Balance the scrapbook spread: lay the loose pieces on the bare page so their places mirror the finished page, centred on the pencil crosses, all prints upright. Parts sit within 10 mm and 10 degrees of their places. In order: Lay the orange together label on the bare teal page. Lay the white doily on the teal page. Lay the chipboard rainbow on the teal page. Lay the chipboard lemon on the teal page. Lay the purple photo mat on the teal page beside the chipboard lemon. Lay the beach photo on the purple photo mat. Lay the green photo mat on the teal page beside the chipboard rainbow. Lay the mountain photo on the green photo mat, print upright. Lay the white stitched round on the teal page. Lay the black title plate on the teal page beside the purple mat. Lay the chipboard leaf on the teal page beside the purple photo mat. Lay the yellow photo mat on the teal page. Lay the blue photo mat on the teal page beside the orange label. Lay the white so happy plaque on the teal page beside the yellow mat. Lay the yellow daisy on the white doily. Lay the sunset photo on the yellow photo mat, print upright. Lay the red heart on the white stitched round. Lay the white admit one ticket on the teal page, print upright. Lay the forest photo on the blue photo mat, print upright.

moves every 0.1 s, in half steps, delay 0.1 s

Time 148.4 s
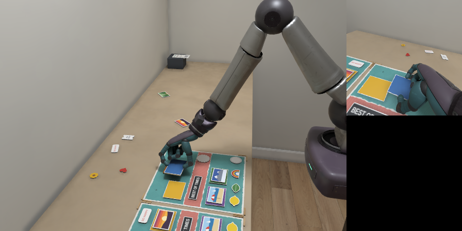C526 R504653467491588454404504527032t516515612i516579613m506545563r490543556l478542551e571529467

R518526511
R507524504500498498500
R501520502
Rt500504499i500496499
Rt500501500i500499500
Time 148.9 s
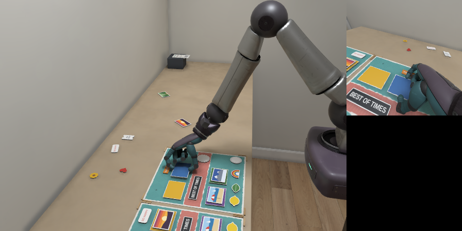C526 R507658469493588454403504522032t516515612i516579613m506545563r490543556l478542551e569532471

Rt500499502i500501502
R502494500i500502503
R502492500t500498503i500502503
hold
Rt500498501i500501500m500499503r500499502l500499501
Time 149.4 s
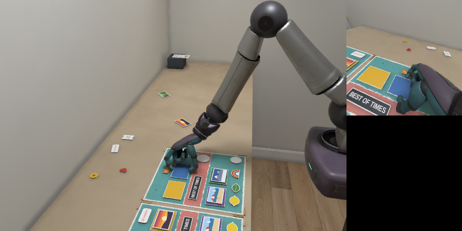C526 R507658469493588454403505522035t516513615i516581616m506545563r490543556l478542551e569532471

Rt500498500i500502500m500499506r500499504l501498505
Rr500499503l500499503
Rt499498500m500500506r500499506l501498506
Rm500500506
Rr500499505
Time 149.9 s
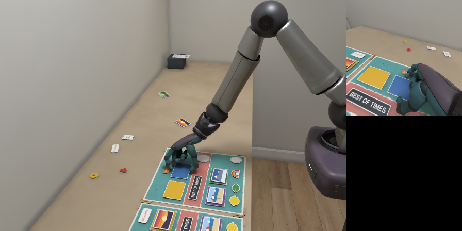C526 R507657469494588454403505522038t515511615i516583616m506544570r490541562l478540556e569532471

Ri499501500r500500502l500500502
Rr500500502
Rr500500501
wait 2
R502492499
R500482500t501503495i501495492
R495464503504502501500t502511491i502488492
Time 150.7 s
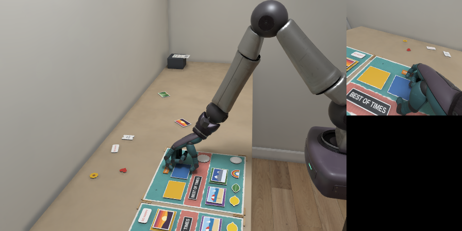C526 R507657469493588454403505522039t515510615i515584616m506544574r490540566l478539559e570532471

R483452508511506499500t502511492
R455450524528516495500t500501500i500500501
R429456538542526488500t500504498i501496498m500500498r500500498l501500498
R419468543547528485500t500499499i501498499m500500501r500500501l501500500e493492438
R423478542543524486500t500503497i501494497m500500499r500500499l501500500e476508424
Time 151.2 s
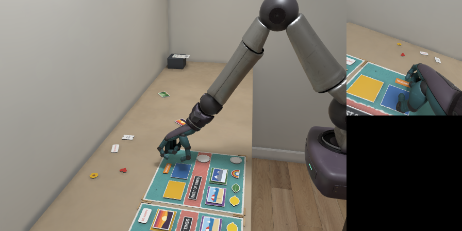C526 R500649474494595468405504532024t516520608i517573608m506544573r490541565l479539558e574526466

R430486540538518489500t501502499i499500500m500500501r500500501l500500501
R431490536533516490500t500501500i500499500
R421490542536514488500t500499500i500501501e430580338
R397492556541508486500t500501500e415628338
R373494571545494485500t500501500i500501500
